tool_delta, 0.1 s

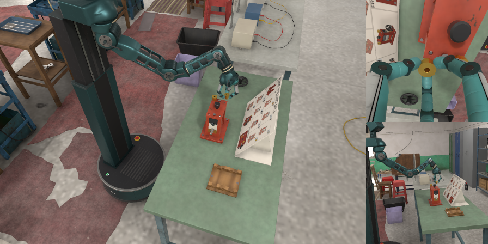R 210 1005 1075, 0 100 0, -80 0 60, 23, tips 0 -20 152, 18 10 152, -17 10 152. Base. Camera 1233, -2 75 66, 100 2 0

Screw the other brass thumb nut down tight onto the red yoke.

R553486485500501510485t500512495i485490492m514492493 B500500500
